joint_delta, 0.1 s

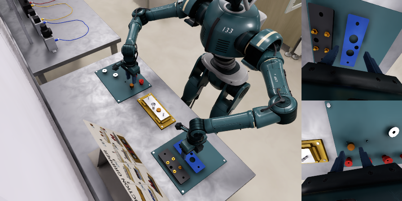R joints 63 48 -72 99 -108 90 -139, 466 -233 68, 1 0 -100, 13 -99 0, 40. L joints 94 51 -116 91 -87 67 128, 487 302 60, 0 0 -100, -100 2 0, 72. Torso joints 451. Base. Camera 911 584 1035, -36 -51 -78, -82 58 0

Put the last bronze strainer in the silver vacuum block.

R493496496492493490498500 B500500500
